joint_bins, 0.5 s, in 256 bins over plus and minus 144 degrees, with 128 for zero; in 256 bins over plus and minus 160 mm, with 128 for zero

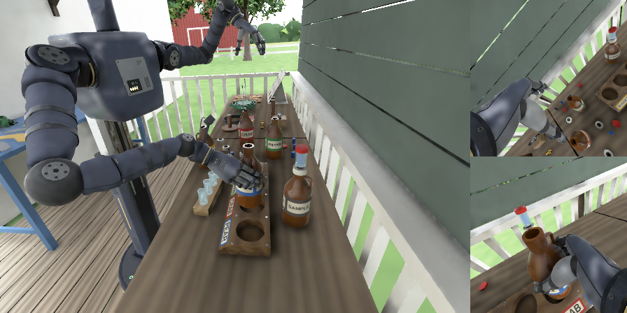R joints 48 38 -84 113 -6 -61 143, 538 -34 196, 38 67 -63, 87 -50 0, 83, tips 13 -2 125, 20 95 125, 3 97 125, -13 95 122, -28 91 108. L joints -13 83 57 121 90 -98 26, 384 425 518, 0 0 -100, -100 0 0, 96, tips 15 12 123, 21 -106 124, 4 -106 125, -13 -107 122, -28 -104 102. Torso joints 781. Base. Camera 753 -597 583, -37 80 -48, 92 39 -6

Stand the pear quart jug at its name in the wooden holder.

127 136 129 125 128 137 131 182 128 128 128 128 128 128 128 128 128 128 128 128 128 128 128 128 128 128 128 128 128 128 255 128 128 128 128 128 128 128 128 128 128 128 128 128 128 128 128 128 128 128
